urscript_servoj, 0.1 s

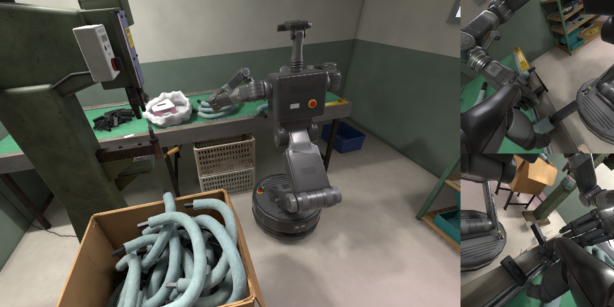R joints 94 31 -91 94 120 -70 -68, 430 -38 835, 0 0 -100, -55 84 0, 47, tips 15 16 124, 21 78 125, 4 78 125, -12 78 122, -28 80 109. L joints 67 44 -49 114 100 -85 -25, 388 110 881, -15 0 -99, 0 100 0, 60, tips 15 -10 125, 21 -84 126, 4 -84 126, -12 -84 121, -27 -87 109. Torso joints 197. Base. Camera -1124 541 1494, 82 -10 -57, -17 -98 -7
servoj([1.6419, 0.5465, -1.5930, 1.6326, 2.1000, -1.2278, -1.1857]) # right
rq_move(131) # right
set_thumb([0.015, 0.016, 0.124]) # right
set_index([0.021, 0.078, 0.125]) # right
set_middle([0.004, 0.078, 0.125]) # right
set_ring([-0.012, 0.078, 0.122]) # right
set_little([-0.028, 0.080, 0.109]) # right
servoj([1.1653, 0.7728, -0.8591, 1.9850, 1.7472, -1.4786, -0.4294]) # left
rq_move(96) # left
set_thumb([0.015, -0.010, 0.125]) # left
set_index([0.021, -0.084, 0.126]) # left
set_middle([0.004, -0.084, 0.126]) # left
set_ring([-0.012, -0.084, 0.121]) # left
set_little([-0.027, -0.087, 0.109]) # left
set_torso([0.197])
set_base([0.000, 0.000, 0.0000])

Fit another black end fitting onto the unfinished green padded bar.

servoj([1.6009, 0.5857, -1.6219, 1.6742, 2.0247, -1.0992, -1.0625]) # right
rq_move(156) # right
set_thumb([0.015, 0.022, 0.124]) # right
set_index([0.021, 0.075, 0.125]) # right
set_middle([0.004, 0.077, 0.125]) # right
set_ring([-0.012, 0.076, 0.122]) # right
set_little([-0.028, 0.078, 0.109]) # right
set_ring([-0.012, -0.085, 0.121]) # left
set_little([-0.027, -0.086, 0.109]) # left
set_base([0.000, 0.000, -0.0002])
